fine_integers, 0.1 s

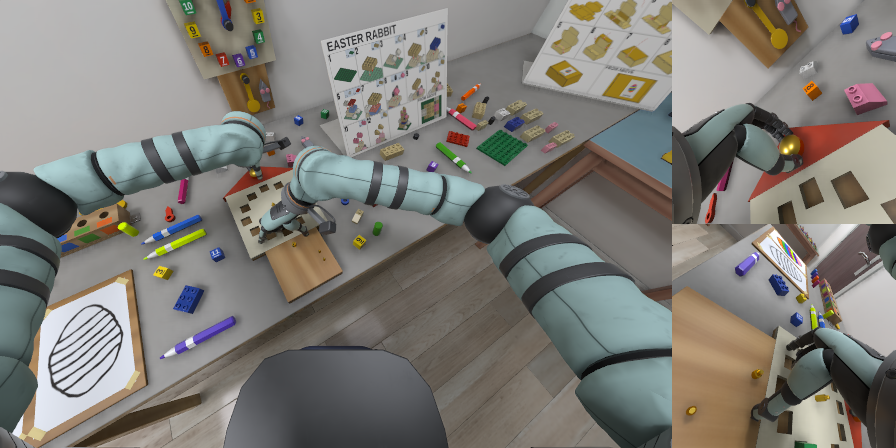R 431 119 785, 1 0 -100, -18 98 0, 62, tips 13 -11 102, 13 89 104, 5 37 62. L 621 213 793, 3 -3 -100, -78 -62 -1, 26, tips 13 -20 104, 20 -59 106, 6 -59 105. Base. Head 0 45. Camera 203 1 1238, 50 0 -87, 0 -100 0
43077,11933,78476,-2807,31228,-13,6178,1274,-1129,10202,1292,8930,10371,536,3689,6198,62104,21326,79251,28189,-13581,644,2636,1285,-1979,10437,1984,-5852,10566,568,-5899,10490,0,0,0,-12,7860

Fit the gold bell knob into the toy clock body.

43123,11836,77421,-2840,31253,25,4650,1238,-537,10314,1436,7935,10663,536,3615,6246,62174,21184,79171,24589,-19194,585,1086,1382,-2944,10236,1917,-5262,10405,566,-5353,10347,1,-4,-1,-31,7864
